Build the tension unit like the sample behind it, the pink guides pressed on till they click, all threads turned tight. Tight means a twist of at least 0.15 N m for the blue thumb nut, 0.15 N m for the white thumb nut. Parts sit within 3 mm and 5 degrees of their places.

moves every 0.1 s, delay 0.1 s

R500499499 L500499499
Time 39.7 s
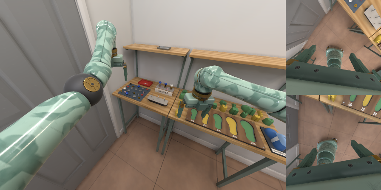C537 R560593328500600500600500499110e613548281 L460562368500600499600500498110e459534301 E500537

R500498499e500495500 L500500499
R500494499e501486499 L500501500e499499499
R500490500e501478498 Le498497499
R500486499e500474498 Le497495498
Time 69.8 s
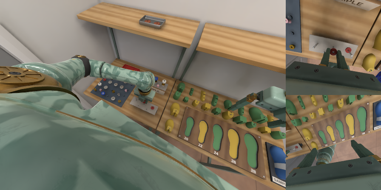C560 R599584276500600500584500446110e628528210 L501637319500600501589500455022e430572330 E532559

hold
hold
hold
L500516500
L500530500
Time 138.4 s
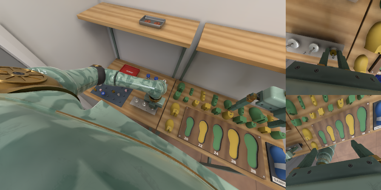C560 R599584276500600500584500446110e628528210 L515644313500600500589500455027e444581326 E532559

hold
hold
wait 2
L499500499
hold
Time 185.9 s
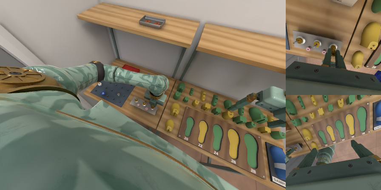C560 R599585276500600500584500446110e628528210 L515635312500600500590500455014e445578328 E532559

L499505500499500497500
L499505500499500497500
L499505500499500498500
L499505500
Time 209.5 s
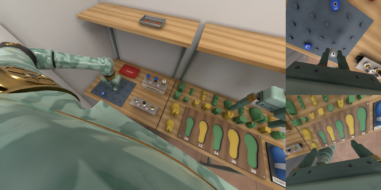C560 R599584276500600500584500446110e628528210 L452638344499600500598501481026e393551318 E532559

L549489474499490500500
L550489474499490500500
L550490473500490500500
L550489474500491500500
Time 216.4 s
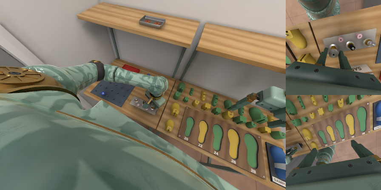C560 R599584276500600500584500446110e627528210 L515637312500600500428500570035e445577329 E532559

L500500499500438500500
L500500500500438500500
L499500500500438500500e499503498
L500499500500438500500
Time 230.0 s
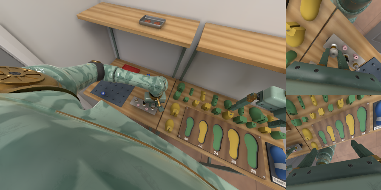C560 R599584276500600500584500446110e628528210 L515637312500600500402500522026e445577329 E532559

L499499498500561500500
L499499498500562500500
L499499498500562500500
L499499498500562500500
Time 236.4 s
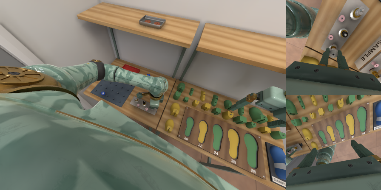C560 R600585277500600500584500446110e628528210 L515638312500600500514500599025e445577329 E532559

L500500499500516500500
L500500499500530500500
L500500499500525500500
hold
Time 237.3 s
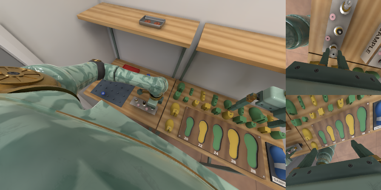C560 R599585277500600500584500446110e627528210 L515638312500600500541500591025e445576330 E532559

hold
hold
hold
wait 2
L500490500500497500500
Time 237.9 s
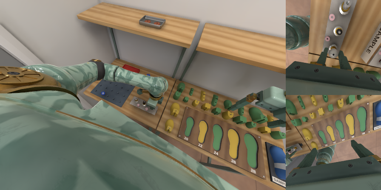C560 R599585277500600500584500446110e628528210 L515638312500600500543500590035e445576330 E532559

L499481501500492500503
L492481508500477500500
L483487516500462500500
L477496522500452500500
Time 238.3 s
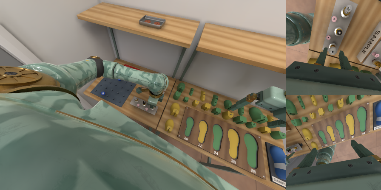C560 R599585277500600500584500446110e627528210 L514632313500600500528500596038e444573332 E532559

L474502525500449500500
L474505526500448500500
L474505526500449500500
L473505526500449500500
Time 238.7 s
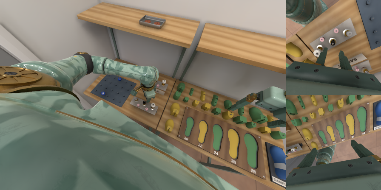C560 R600585277500600500584500446110e628528210 L502633325500600500449500586038e429568332 E532559

L473505527500448500500
L473505527501448500500
L474505526501449500500
L474505526500449500500
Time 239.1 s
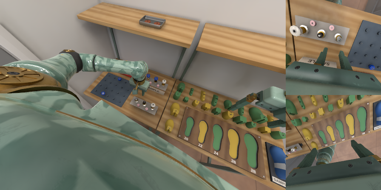C560 R600585276500600500584500446110e628528210 L491635336500600500404500528038e419564330 E532559

L473505526500449500500
L473505527500449500500
L473505527500448500500
L474505526500448500500
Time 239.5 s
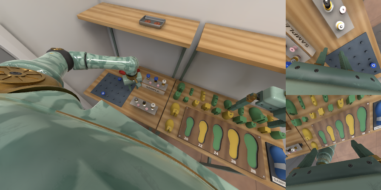C560 R600584277500600500584500446110e628528210 L480637348500600500411500455038e412561328 E532559

L474505526500449500500
L473505526500449500500
L473504527500449500500
L474504526500449500500
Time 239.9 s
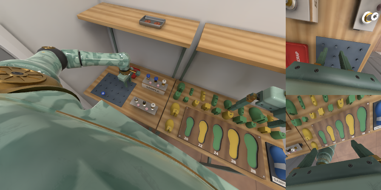C560 R600585277500600500584500446110e628528210 L469640359500600500466500406038e408559327 E532559

L474505526500448500500
L473505526501448500500
L474505526501450500500
L477506523500455500500
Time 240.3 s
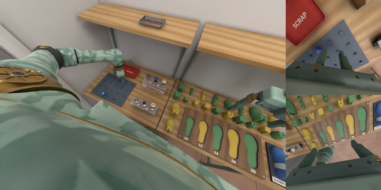C560 R599585277500600500584500446110e628528210 L458642370500600500539500408038e407558326 E532559

L481507519500461500500
L486506514500473500500
L491505509500484500500
L496504504501492500500
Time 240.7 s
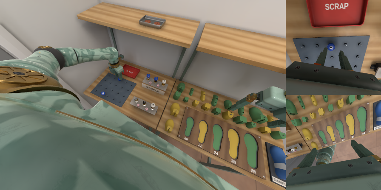C560 R600585276500600500584500446110e628528210 L451644377500600500577500436038e408559327 E532559

hold
hold
hold
L500501500
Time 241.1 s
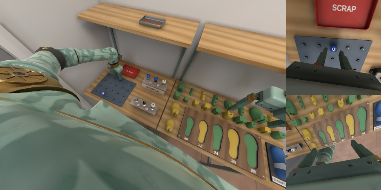C560 R600585277500600500584500446110e628528210 L450645378500600501581500441038e408560327 E532559

L500503501
L501507501499501500500
L501509501
L501510501
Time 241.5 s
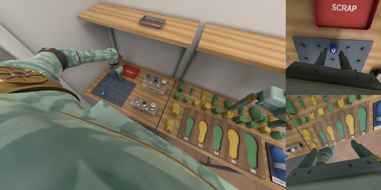C560 R600584277500600500584500446110e628528210 L450648378500600500580500441038e409561327 E532559

L501510500
L500508499
L499505500
hold
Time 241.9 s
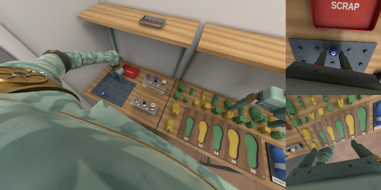C560 R599584277500600500584500446110e628528210 L450652379500600500580500441038e412563327 E532559

hold
hold
L500500499501500500481
hold
hold
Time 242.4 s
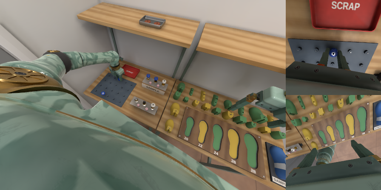C560 R600585277500600500584500446110e628528210 L450652379500600500580500441026e411563327 E532559

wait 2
L500500500500500501490
hold
L500500500500500500500
hold
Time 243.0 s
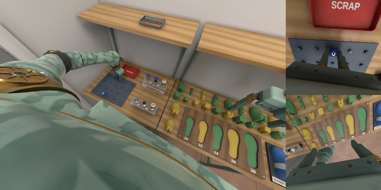C560 R600585277500600500584500446110e628528210 L450652379499600500580501441026e412563327 E532559

hold
L501491498500498500500
L505483493500496500500
L515480482500491500500
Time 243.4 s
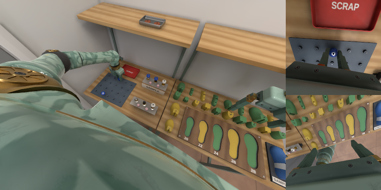C560 R600585276500600500584500446110e628528210 L451648377500600501582501443026e410562327 E532559

L525484470499487500500
L531487463499484500500
L535489460499484500500
L535489459500483500500
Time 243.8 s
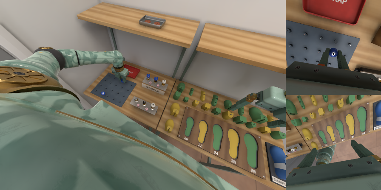C560 R600585277500600500584500446110e628528210 L463643364499600500592501461026e408560326 E532559

L535489458500483499500
L535490458499483499500
L535490459499483500500
L534490459499483500500
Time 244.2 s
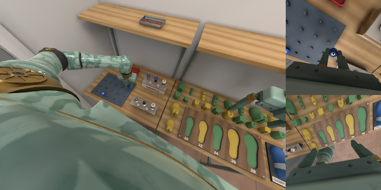C560 R600584277500600500584500446110e628528210 L476639348500600500598500482026e410561327 E532559

L535490459500483500500e521508508
L535489459500483500500e525508509
L534490460499484500500
L530492464499485500500
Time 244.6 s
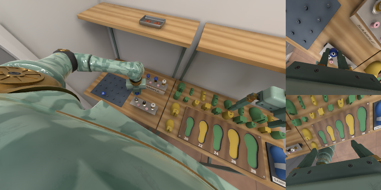C560 R599584276500600500584500446110e628528210 L492634329499600500600500509026e421565331 E532559

L525495470500487500500
L518498478500491500500
L512501486500495499500
L506501493
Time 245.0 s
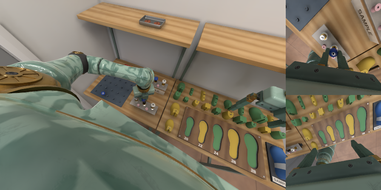C560 R599584277500600500584500446110e627528210 L501633320499600500597500522026e430569332 E532559

hold
hold
hold
L499502500
L499504500
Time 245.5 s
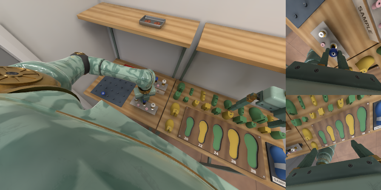C560 R599584276500600500584500446110e627528210 L501633319500600500597500523026e430569332 E532559

L499505500
L500505500
L500505500
L500504500
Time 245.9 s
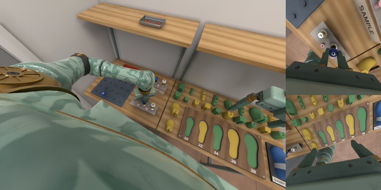C560 R599584276500600500584500446110e628528210 L501635319500600500597500523026e430570331 E532559

L500503499
L500502500500499500500
L500500500500500500500
hold
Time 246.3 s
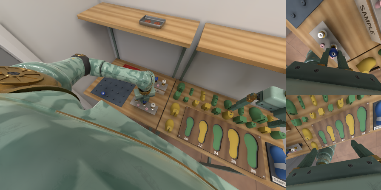C560 R600584277500600500584500446110e628528210 L501636319500600500597500523026e430570331 E532559

hold
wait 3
L500500500500523500500
L500500500500546500500
L499500500500557500500
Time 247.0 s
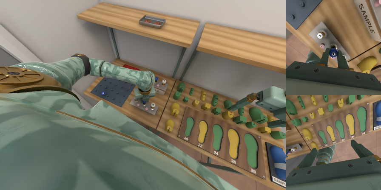C560 R599584277500600500584500446110e628528210 L501636319500600500600500501026e430570331 E532559

L499500500500558501500
L499500500500558501500
L500500500500558500500
L500500500500558501500
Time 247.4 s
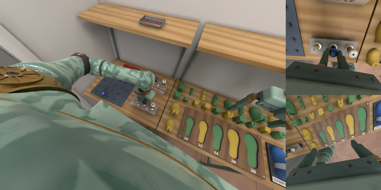C560 R599584276500600500584500446110e627528210 L501636319500600500575500434026e430570332 E532559

L500500500500558501500
L499500500500559500500
L499500500500559500500
L499500500500558500500
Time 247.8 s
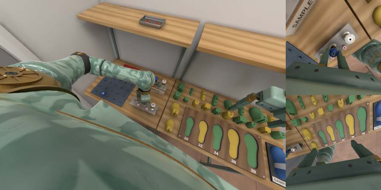C560 R599584276500600500584500446110e627528210 L501636319500600500501500400026e431569332 E532559

L500500500500558500500
L500500500500558500500
L500500500500558500500
L499500500500558500500
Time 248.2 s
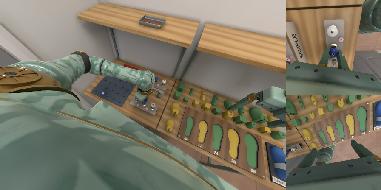C560 R599584276500600500584500446110e628528210 L501636319500600500419500441026e431568333 E532559

L499500500500558500500
L499500500500558500500
L499500500500558500500
L500500500500558500500
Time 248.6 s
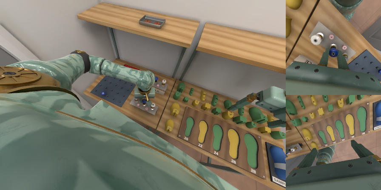C560 R599584276500600500584500446110e627528210 L501636319500600500402500521026e431567333 E532559

L500500500500559500500e500502499
L500500500500559500500
L499500500500558500500
L499500500500558500500
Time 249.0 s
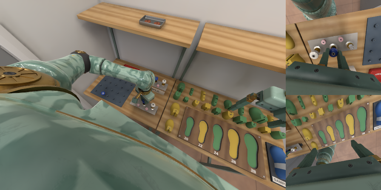C560 R599584276500600500584500446110e628528210 L501636319500600500451500587026e431568333 E532559

L499500500500558500500
L500500500500558500500
L500500500500554500500
L500500500500535500500
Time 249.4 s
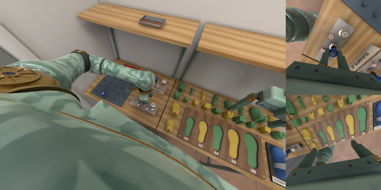C560 R599584277500600500584500446110e628528210 L501636319500600500532500595026e432567333 E532559

L499500500500514500500
hold
hold
L500500500500475500510
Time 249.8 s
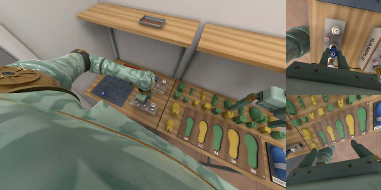C560 R599584276500600500584500446110e627528210 L501636319500600500552500586026e431567333 E532559

L500500500500450500509
L500500499500439500500
L500500499501438500500
L500499499501438500500
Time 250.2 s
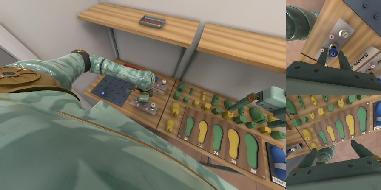C560 R599584276500600500584500446110e628528210 L501636319500600500497500600035e431567333 E532559

L500499500500438500500
L499500500500438500500
L499500500500439500500
L500500499500439500500
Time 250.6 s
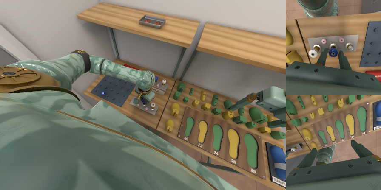C560 R599584276500600500584500446110e628528210 L501636319499600500414500551035e431568333 E532559

L500499499500438500500
L500499500500438500500
L500500500501438500500
L500500500501438500500
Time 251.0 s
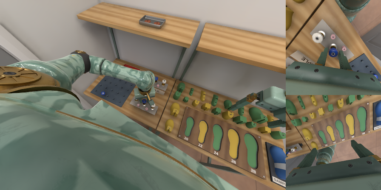C560 R599584276500600500584500446110e627528210 L501636319500600500403500475035e431568333 E532559

L500500499500439500500e499504497
L500499500500439500500
L500500500500438500500
L500500500500438500500
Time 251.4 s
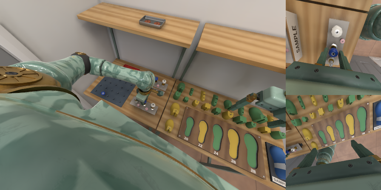C560 R600585277500600500584500446110e628528210 L501636319499600500458500409035e431569332 E532559

L500500499500438500500
L500499499500438500500
L499499500500439500500
L499500500500439500500
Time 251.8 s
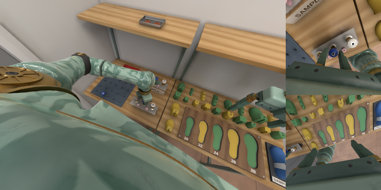C560 R599585277500600500584500446110e628528210 L501636319499600500545500411035e431570332 E532559

L500500500501438500500
L500499500501438500500
L500499499500447499486
L500500499500488499500
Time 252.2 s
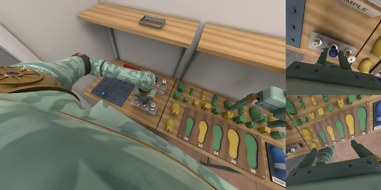C560 R599585277500600500584500446110e628528210 L501636319499600500598501479035e431570331 E532559

L500500499500533500500
L500500499500557500500
L499500499500562500492
L499500500500562500500
